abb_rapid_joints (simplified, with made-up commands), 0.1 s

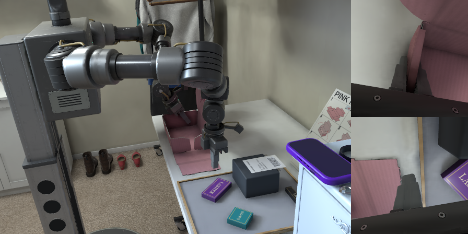R joints 95 33 -125 105 -56 -3 -26, 484 -259 861, 0 3 -100, 10 -99 -3, 0. L joints 86 16 -123 117 -65 -49 9, 489 147 852, 52 -2 -85, -3 -100 0, 10. Torso joints 778. Base. Camera 187 -1186 1491, 17 90 -41, 97 -22 -8
T_ROB_R: MoveAbsJ [94.7,32.9,-125.1,104.9,-56.0,-3.1,-26.1], v10, fine, tool0;
T_ROB_R: g_MoveTo 0.0;
T_ROB_L: MoveAbsJ [86.2,16.1,-123.2,117.4,-65.0,-49.5,8.6], v10, fine, tool0;
T_ROB_L: g_MoveTo 9.9;
Set_torso [777.9];
Set_base [0.0,0.0,0.0];

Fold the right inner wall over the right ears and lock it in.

T_ROB_R: MoveAbsJ [94.8,32.8,-125.1,104.7,-56.0,-2.9,-26.2], v20, fine, tool0;
T_ROB_L: MoveAbsJ [85.3,15.5,-124.0,117.1,-65.3,-51.9,9.7], v50, fine, tool0;
T_ROB_L: g_MoveTo 8.5;
Set_torso [776.9];
Set_base [-0.1,0.0,0.0];
